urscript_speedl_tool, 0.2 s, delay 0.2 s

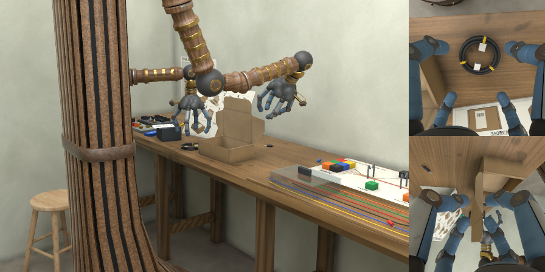R 278 364 1983, -42 81 42, -91 -39 -16, 44, tips 0 -32 179, 32 0 179, 0 32 179, -32 0 179. L -69 496 2222, 0 100 0, -97 0 23, 126, tips 0 73 179, 73 0 179, 0 -72 179, -73 0 179. Base. Camera 594, 0 23 97, 100 1 0

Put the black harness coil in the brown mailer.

speedl(in_tool([0.000, 0.000, 0.000, 0.00, 0.00, 0.00]), a=5) # right
rq_move(197) # right
set_thumb([0.000, 0.000, 0.000]) # right
set_index([0.000, 0.000, 0.000]) # right
set_middle([0.000, 0.000, 0.000]) # right
set_ring([0.000, 0.000, 0.000]) # right
speedl(in_tool([-0.006, 0.000, 0.104, 0.00, 0.00, 0.00]), a=5) # left
rq_move(91) # left
set_thumb([0.000, 0.000, 0.000]) # left
set_index([0.000, 0.000, 0.000]) # left
set_middle([0.000, 0.000, 0.000]) # left
set_ring([0.000, 0.000, 0.000]) # left
set_base([0.000, 0.000, 0.00])
